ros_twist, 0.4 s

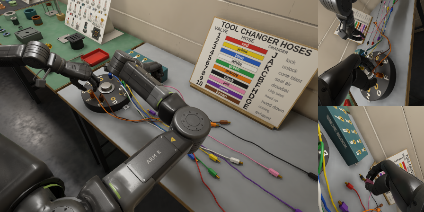R 598 -76 107, 19 -36 -92, 98 8 17, 12, tips 15 29 125, 24 56 125, 7 58 125, -10 43 56, -22 42 51. L 454 160 93, 25 5 -97, -54 84 -10, 26, tips 15 -26 124, 24 -67 125, 6 -68 125, -10 -40 66, -22 -39 59. Base. Camera 53 -390 645, 60 33 -73, 49 -87 0

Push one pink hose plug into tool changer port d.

right_twist: {linear: {x: -0.016, y: -0.096, z: 0.066}, angular: {x: -0.60, y: -0.22, z: 0.31}}
right_gripper: {position: 0.000}
right_thumb: {thumb_x: 0.000, thumb_y: 0.000, thumb_z: 0.000}
right_index: {index_x: 0.000, index_y: 0.000, index_z: 0.000}
right_middle: {middle_x: 0.000, middle_y: 0.000, middle_z: 0.000}
right_ring: {ring_x: 0.000, ring_y: 0.000, ring_z: 0.000}
right_little: {little_x: 0.000, little_y: 0.000, little_z: 0.000}
left_twist: {linear: {x: 0.084, y: -0.100, z: 0.118}, angular: {x: 0.07, y: -0.01, z: 0.25}}
left_gripper: {position: 0.026}
left_thumb: {thumb_x: 0.000, thumb_y: 0.000, thumb_z: 0.000}
left_index: {index_x: 0.000, index_y: 0.000, index_z: 0.000}
left_middle: {middle_x: 0.000, middle_y: 0.000, middle_z: 0.000}
left_ring: {ring_x: 0.000, ring_y: 0.000, ring_z: 0.000}
left_little: {little_x: 0.000, little_y: 0.000, little_z: 0.000}
cmd_vel: {linear: {x: 0.000, y: 0.000}, angular: {z: 0.000}}
